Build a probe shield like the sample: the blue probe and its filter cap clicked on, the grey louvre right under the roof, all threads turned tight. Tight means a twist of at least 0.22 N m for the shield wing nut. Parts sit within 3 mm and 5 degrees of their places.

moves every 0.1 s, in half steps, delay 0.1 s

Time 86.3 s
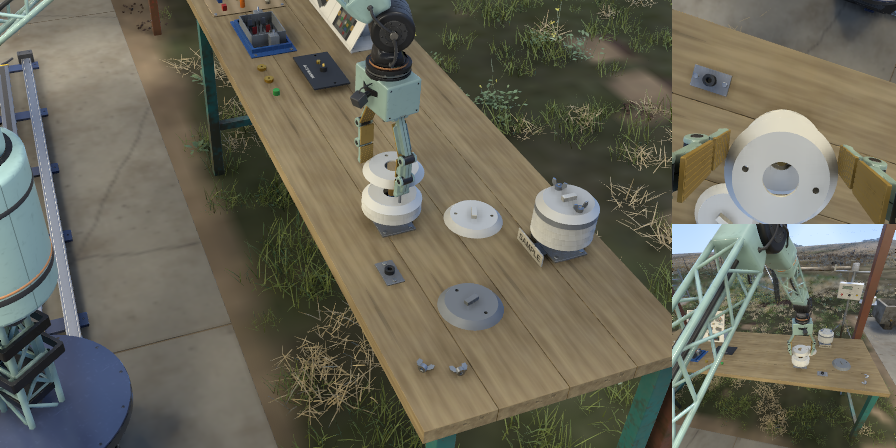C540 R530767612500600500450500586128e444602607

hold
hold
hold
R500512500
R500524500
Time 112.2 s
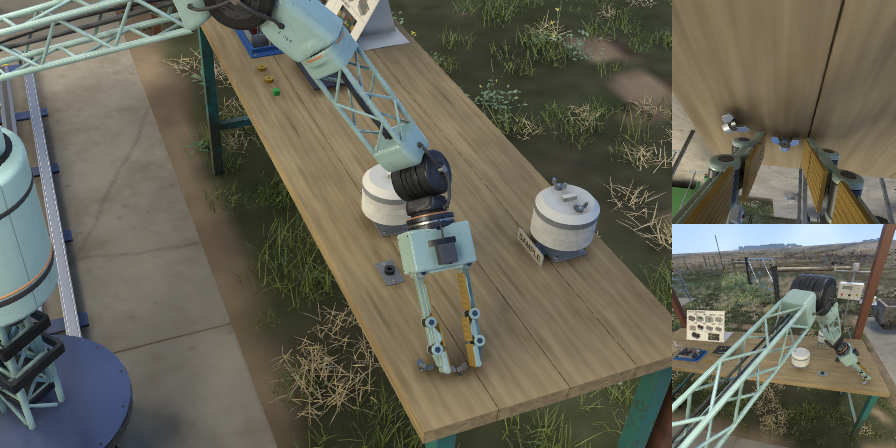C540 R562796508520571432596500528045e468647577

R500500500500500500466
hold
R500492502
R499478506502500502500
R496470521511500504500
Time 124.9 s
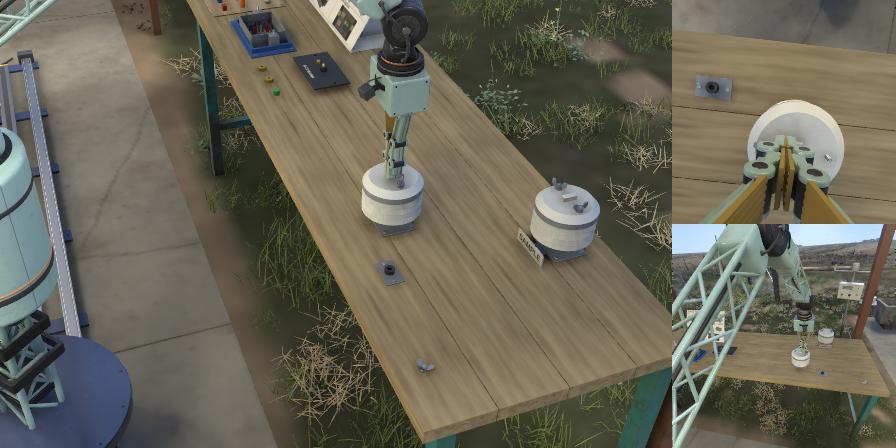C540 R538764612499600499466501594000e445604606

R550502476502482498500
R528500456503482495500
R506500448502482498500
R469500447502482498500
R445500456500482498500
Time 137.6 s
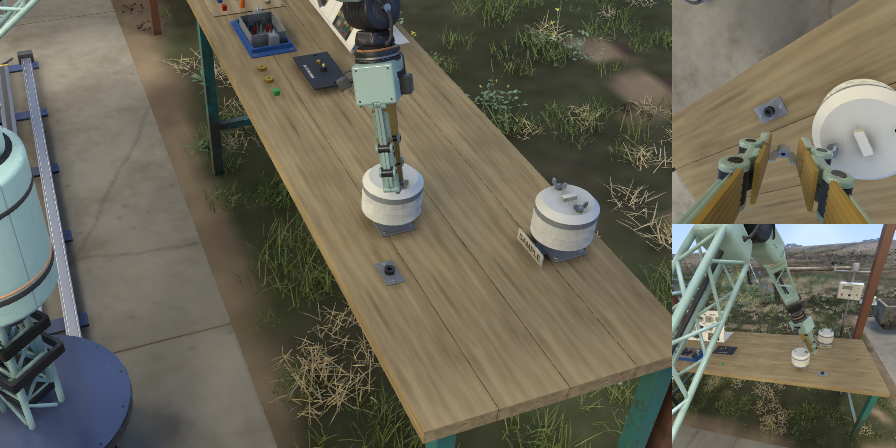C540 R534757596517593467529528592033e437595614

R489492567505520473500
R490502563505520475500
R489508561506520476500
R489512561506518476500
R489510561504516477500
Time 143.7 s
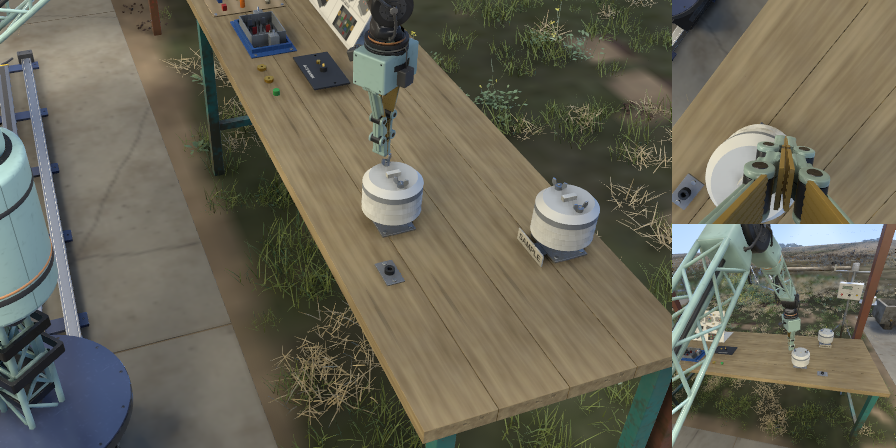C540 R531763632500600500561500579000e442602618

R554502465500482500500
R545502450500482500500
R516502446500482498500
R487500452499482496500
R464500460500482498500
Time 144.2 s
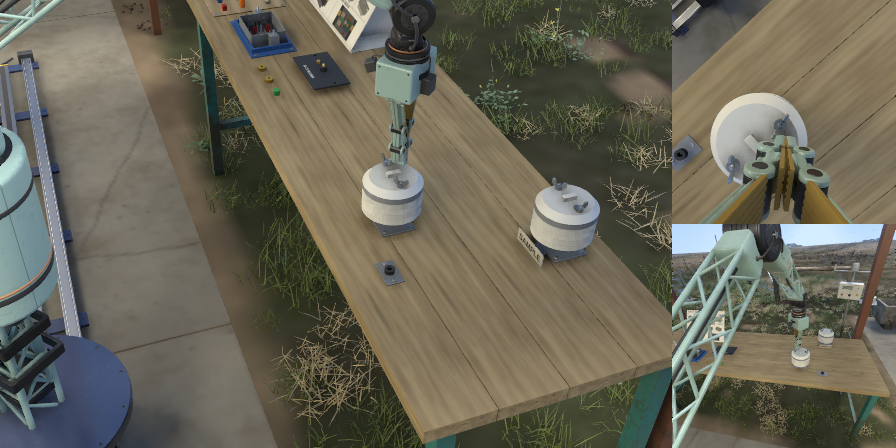C540 R539764622500600500547500588000e447607613

R444500486498482500500
R432498515498482500500
R443498540498482500500
R471498550498482500500
R504502552499482504500
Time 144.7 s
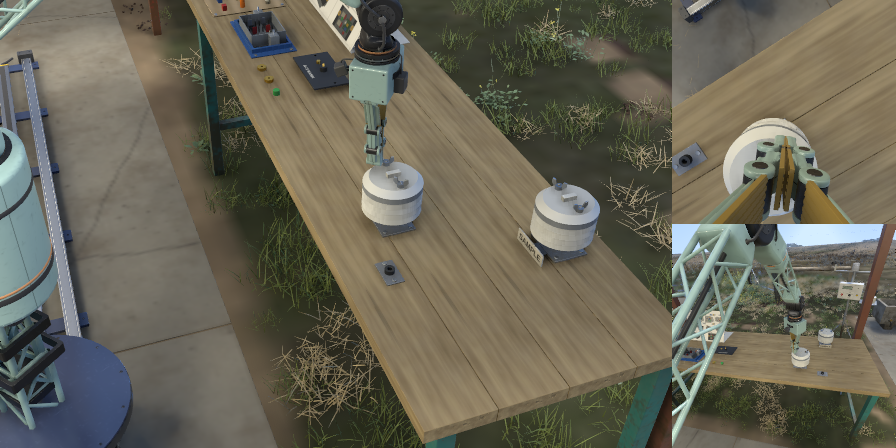C540 R526763623502600500531499595000e440598612

R528502548499482504500
R553502522500482502500
R571502498502482500500
R564500473502482500500
R537502458502482500500
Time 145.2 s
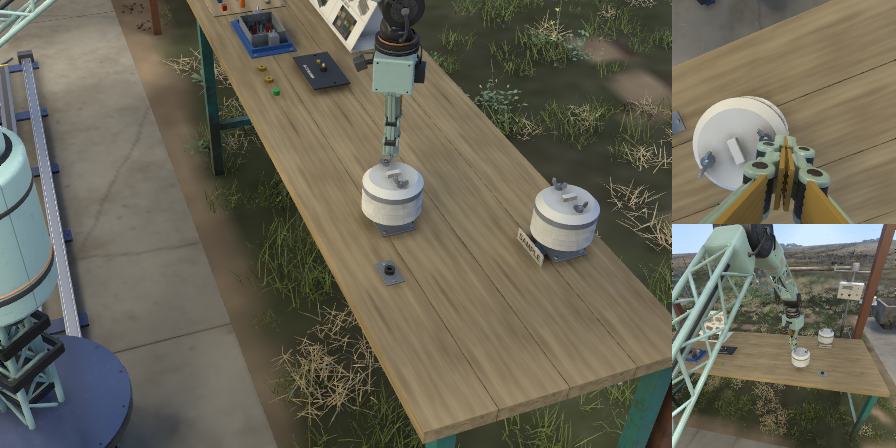C540 R537764630499600499514501599000e444605618

R507500450502482498500
R484500448501482496500
R454500464499482496500
R430500485500482498500
R431498513498482500500
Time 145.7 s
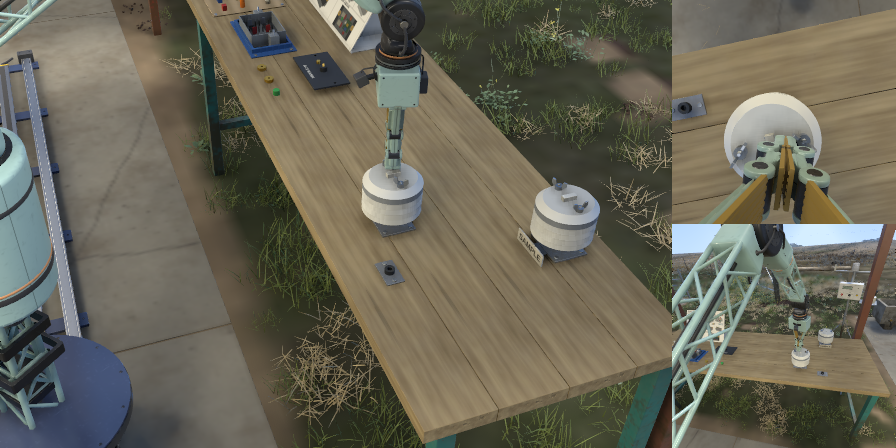C540 R534764619501600501497499600000e445604610

R454498533498482502500
R483502548499482504500
R506502552498482502500
R539500545498482502500
R565500528500482502500
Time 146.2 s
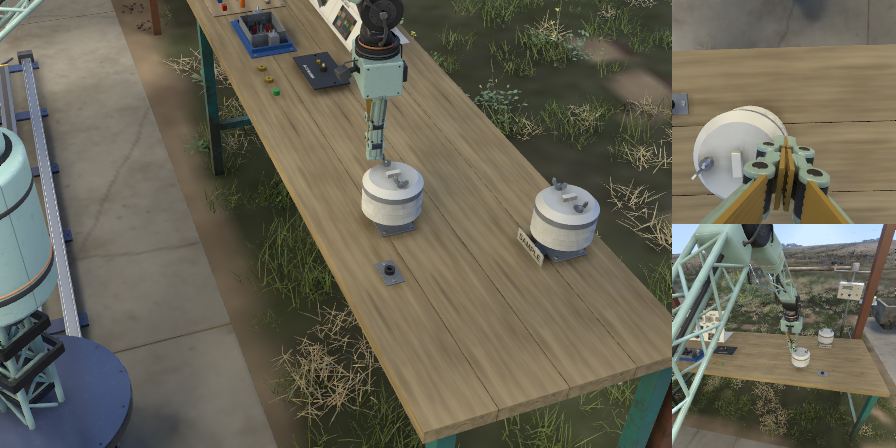C540 R527764629501600500480501598000e440599616

R569502501502482500500
R550502474502482500500
R526500456502482498500
R508502447501482496500
R472498448501482496500
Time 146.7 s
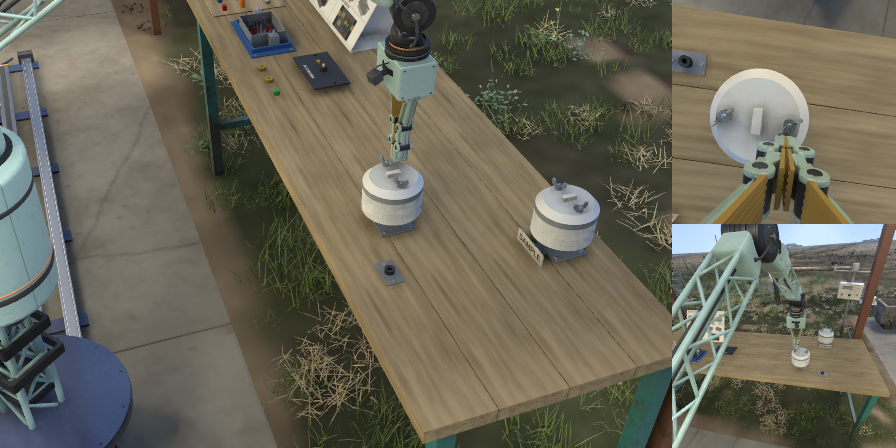C540 R540764625499600500463500593000e447608615

R441498458500482498500
R431498483498482500500
R445498513498482500500
R467502539498482502500
R483500550498482502500
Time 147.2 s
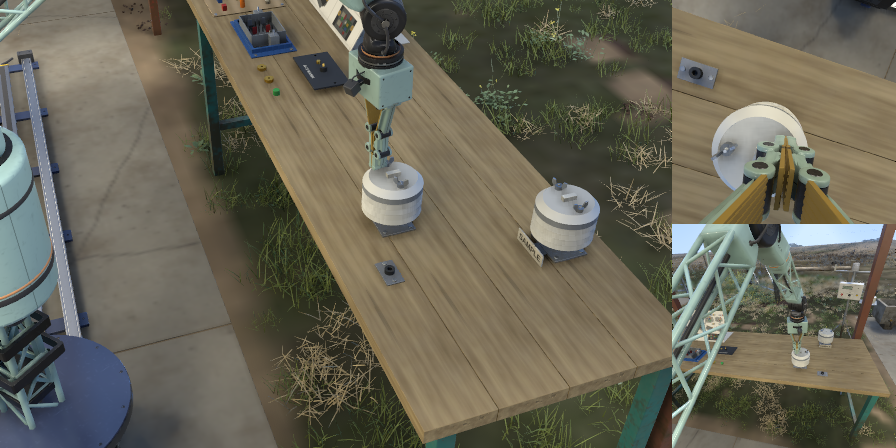C540 R527764620501600500448500585000e440599611

R519500555498482502500
R547500552500482502500
R561502529500482502500
R557502499500482502500
R543500471502482500500
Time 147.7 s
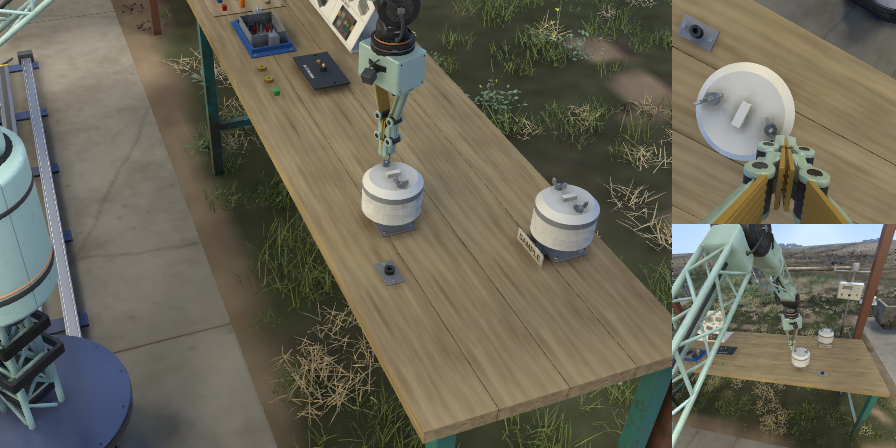C540 R535764632499600499434500575000e444604618

R528502454504482497500
R493500442502482498500
R463500438502482498500
R445500458500482498500
R445498488500482498500
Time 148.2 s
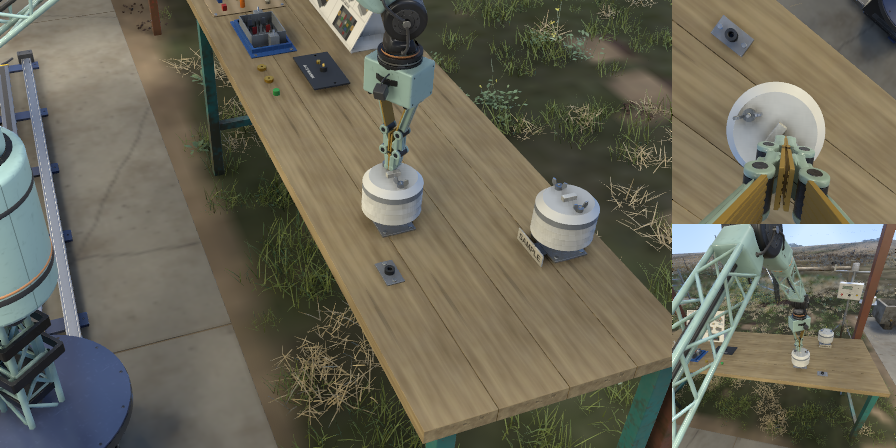C540 R534764618500600501422499562000e445605611

R453500521498482500500
R465500539496482503500
R493500556498482502500
R524502569498482502500
R535502552500482502500
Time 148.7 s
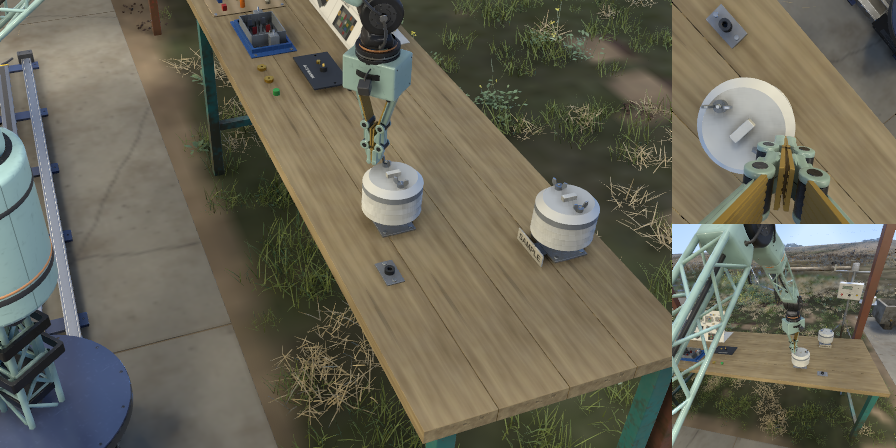C540 R527764627501600500412501548000e440599614

R529502525500482500500
R517490503502488500500
R508480500
R504482497
hold
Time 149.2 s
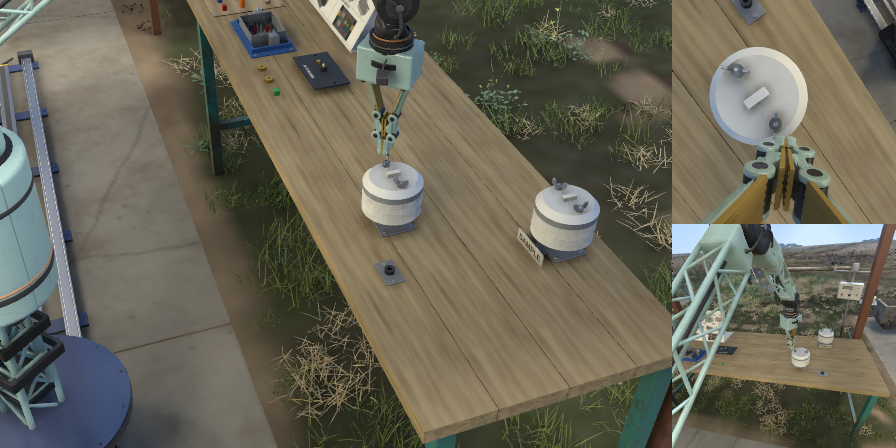C540 R532762632499600500408499538000e443603618

hold
hold
R500498488500500500520
R501500475
R502502467
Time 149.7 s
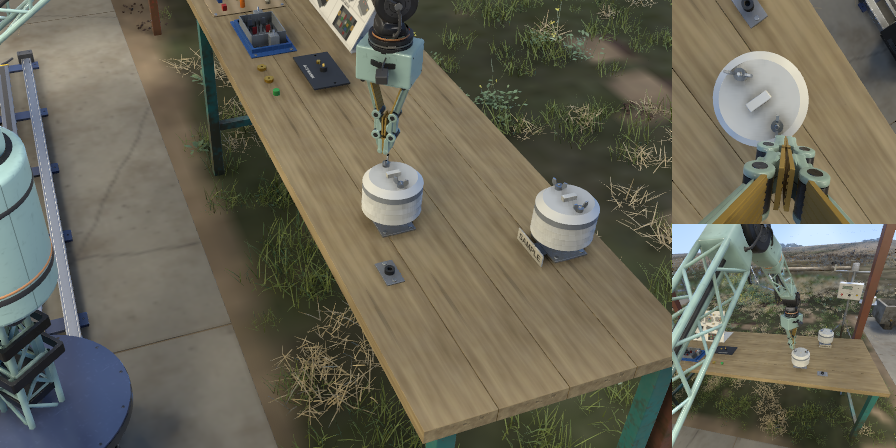C540 R532761630500600500408500539003e442602618

R502504469
R502510479
R500514492
R500510500
hold
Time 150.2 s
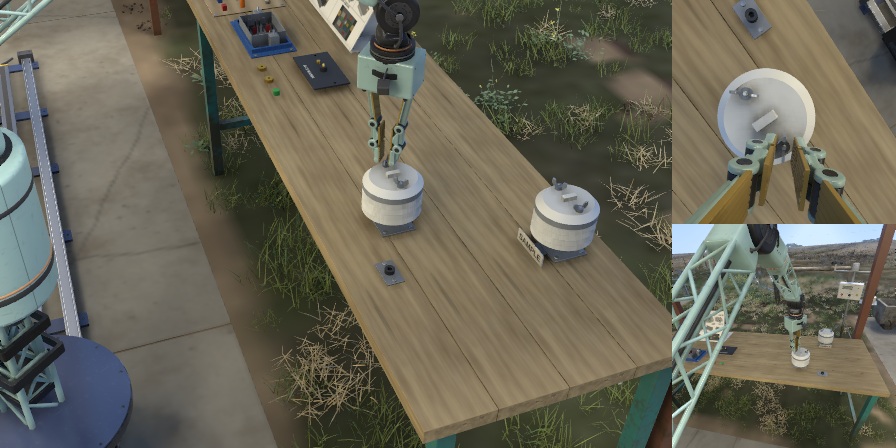C540 R533764625500600500408499539020e443602614

hold
hold
R500500500500500500480
hold
hold
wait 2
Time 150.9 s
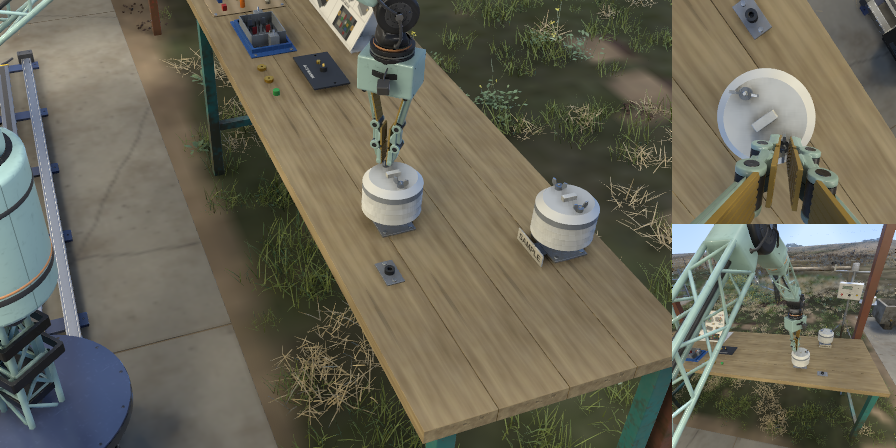C540 R533763625500600500408500539004e443603614

hold
R498500500500504500500
R498500500500524500500
R498500500500546500500
R500500500500556500500
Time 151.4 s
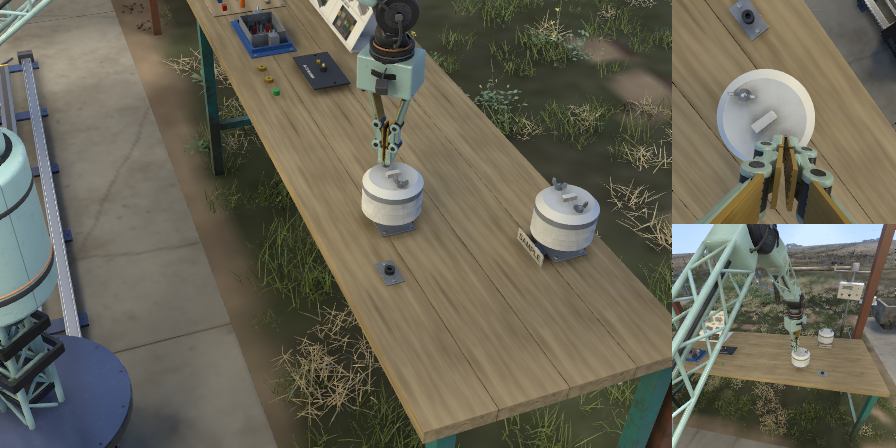C540 R533764625500600500411500545002e443602614

R498500500500558500500
R498500500500560500500
R498500500500560500500
R498500500502558502500
R498500500502560502500
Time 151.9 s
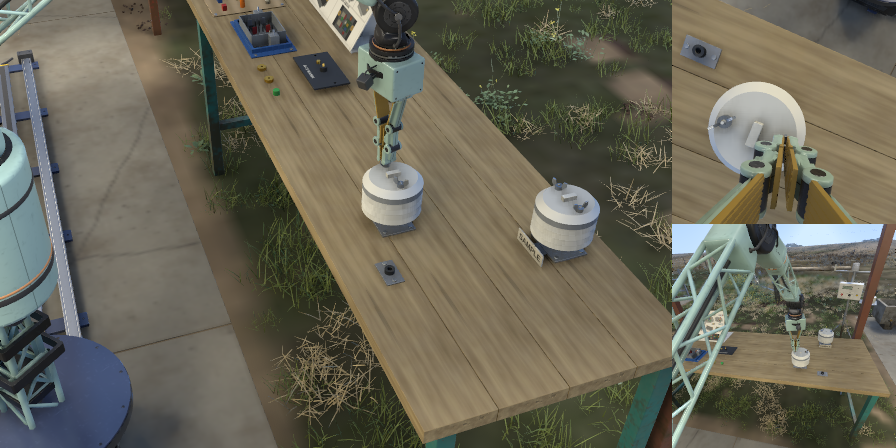C540 R533764625501600499447501585002e443602614

R498500500500560500500
R498500500498556500500
R498500500500538500500
hold
hold
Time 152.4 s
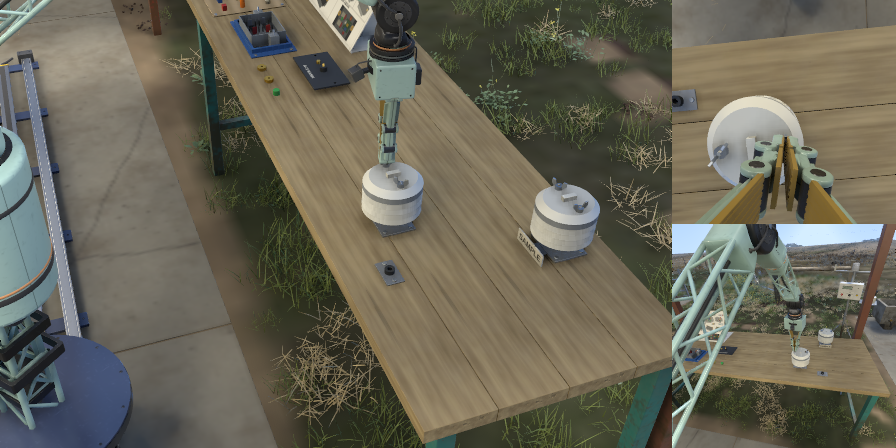C540 R533764625500600499490501599003e443602614

hold
R498500500500504500540
hold
hold
hold
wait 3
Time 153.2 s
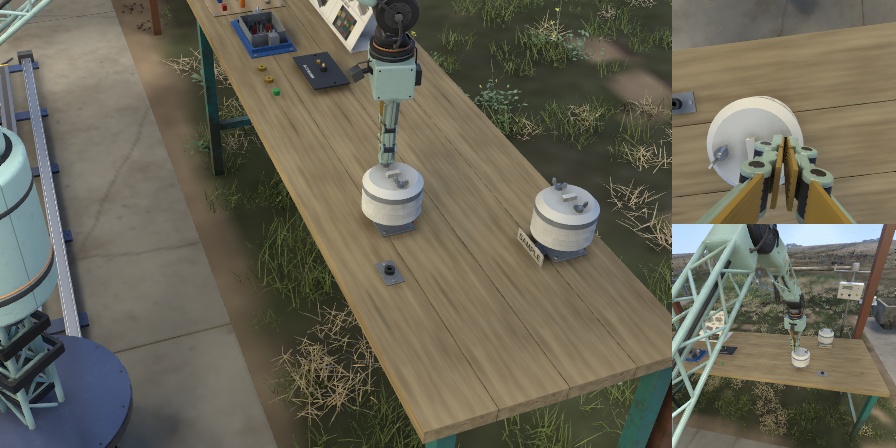C540 R533764625500600500491500600003e443602614

hold
hold
hold
hold
hold
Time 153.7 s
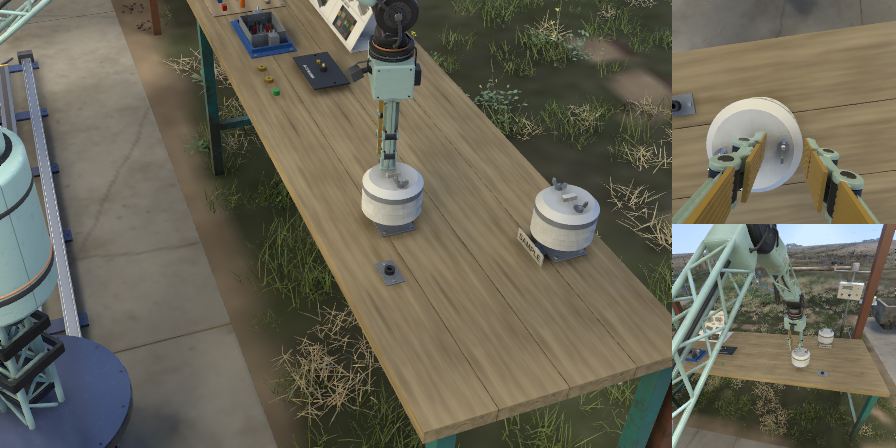C540 R532763625500600500492500600046e443602614

R500494500
R500480500
R500462500
R500444500
R500430500
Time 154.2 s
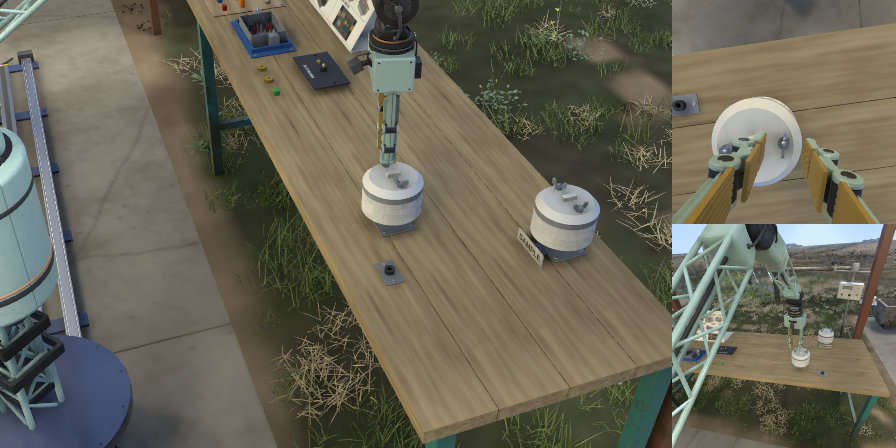C540 R532758625500600500492500600046e441600614

R500418500
R502418500
R500426500
R500438500
R500450500
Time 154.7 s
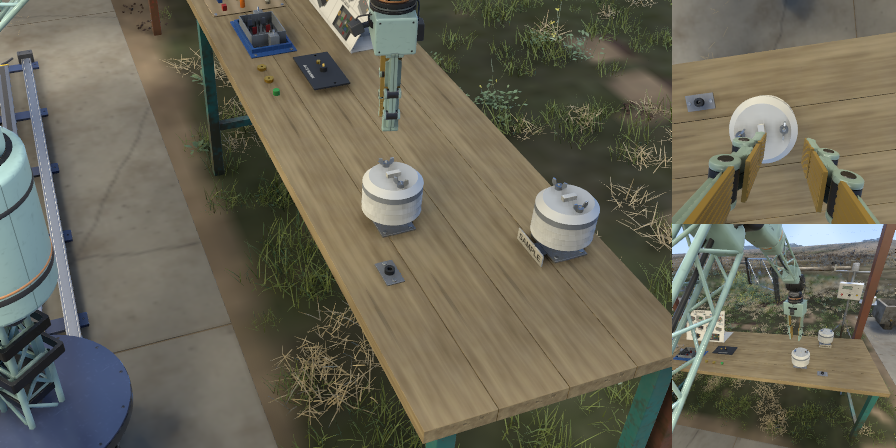C540 R532737625501600500492500600046e433591613

R502466500
R500486500
hold
hold
hold
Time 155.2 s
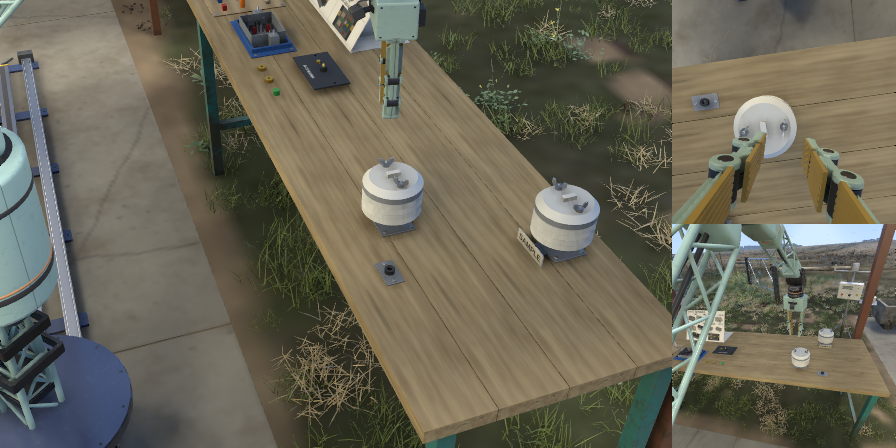C540 R532731625500600500492500600046e430588612

hold
hold
hold
hold
hold
